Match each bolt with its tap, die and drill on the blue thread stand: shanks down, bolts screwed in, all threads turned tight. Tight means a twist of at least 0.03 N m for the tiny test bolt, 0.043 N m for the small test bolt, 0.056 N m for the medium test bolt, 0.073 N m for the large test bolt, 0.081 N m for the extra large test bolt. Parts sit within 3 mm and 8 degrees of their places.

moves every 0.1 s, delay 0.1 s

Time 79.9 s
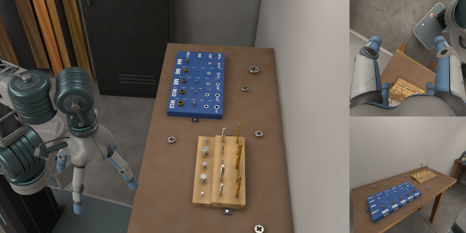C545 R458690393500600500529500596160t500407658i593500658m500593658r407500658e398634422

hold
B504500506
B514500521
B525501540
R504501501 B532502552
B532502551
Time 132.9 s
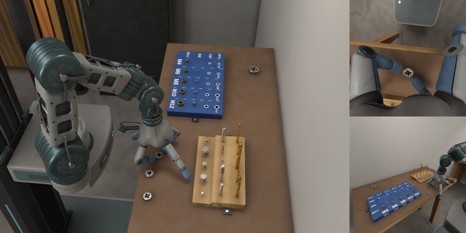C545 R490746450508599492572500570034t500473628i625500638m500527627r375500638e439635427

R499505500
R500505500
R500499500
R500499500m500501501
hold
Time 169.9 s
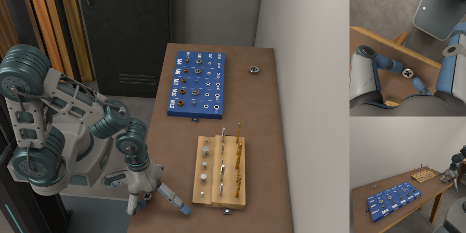C545 R484747412510599495543500590035t500473627i624500638m500527628r376500638e423634419

R500505500
R500500500t500500501
hold
hold
R499500500t500499501
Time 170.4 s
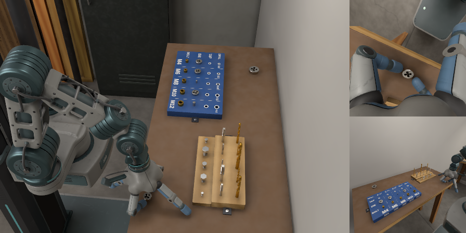C545 R484748412510599495543500590034t500473627i624500638m500527627r376500638e423635419

hold
hold
R500501500
R500502500t500505500m500495500
hold
R500502500t500505500
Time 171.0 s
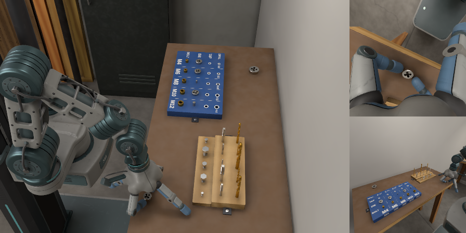C545 R484748412510599495543500590030t500476627i624500638m500525627r376500638e423635419

Rt500504501m500496501
Rt500504501m500496501
Rt500500501m500498501
Rt500500499m500499499
Ri496500503m500498497r504500503
Rt500501499i493500506m500498498r507500506
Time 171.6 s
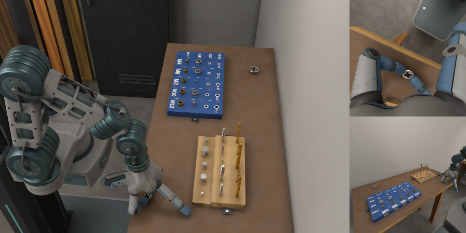C545 R484748412510599495543500590021t500480627i624500638m500520627r376500638e423635419

Rt500502500
Ri493500505r507500505
Ri493500505r507500505
Ri493500505r507500505
R500500500t500501499i493500505m500497499r507500505
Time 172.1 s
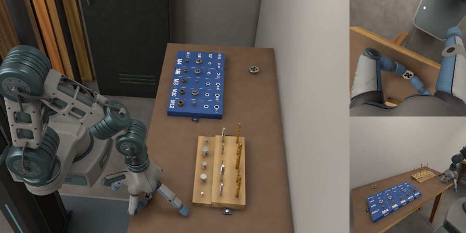C545 R484748412510599495543500590020t500481627i614500646m500520626r382500643e423635419

R499493501i493500505r507500505
R499485504i494500504r507500505
R499479518500499500500t500502499m500497498r507500505
R499478532r507500504
R500481543500498501500r507500504
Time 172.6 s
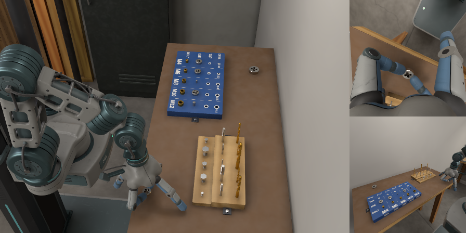C545 R483743415511599495543500590020t500481627i605500652m500520627r389500648e419634419

R502485549501498501500r507500504
R505489552501498501500
R507491552501497501500
R509492552501497501500
R511492551501497501500
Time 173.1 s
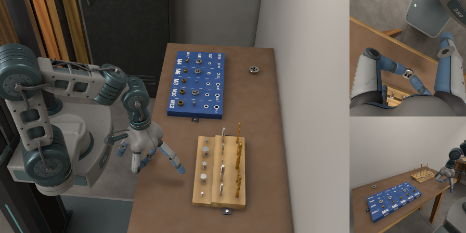C545 R485735441510599495540500592020t500481627i605500653m500520627r398500653e421634419

R512493551501497501500
R514494551501497501500
R515494550501497501500
R516494550501497501500
R517495550501497501500
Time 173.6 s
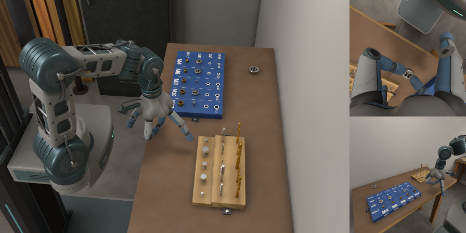C545 R491731468508600496535501594020t500481627i605500653m500520627r398500654e437635427

R519496549500497500500
R520496548500497500500
R521496548501497500500e527511533
R522497548501497500500
R522498547501497500500
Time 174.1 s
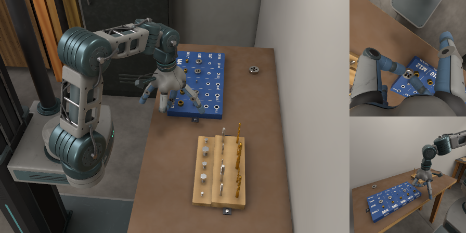C545 R501729494507600497530501595020t500481627i605500653m500520627r398500654e453639444

R524499547501497500500
R525501546501497500500
R526503545
R527507543501498500500
R524512537
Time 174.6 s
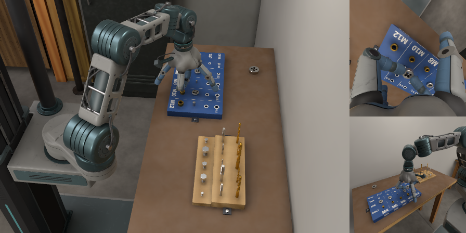C545 R514729519506600498526501597020t500481627i605500653m500520627r398500654e469646464

R519517528
R511517515501499499500e510514515
R504515504
R501508499
hold
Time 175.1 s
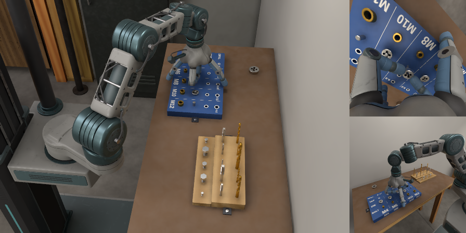C545 R522736531506600498524500597020t500481627i605500653m500520627r398500654e477654475

hold
hold
hold
hold
hold
R500501499
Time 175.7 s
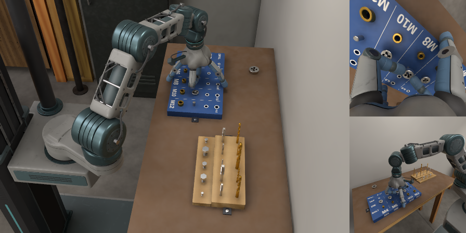C545 R522737531506600499523500597020t500481627i605500653m500520627r398500654e477654475

R500503499
R500504499
R500505500
R500506500
R500506500
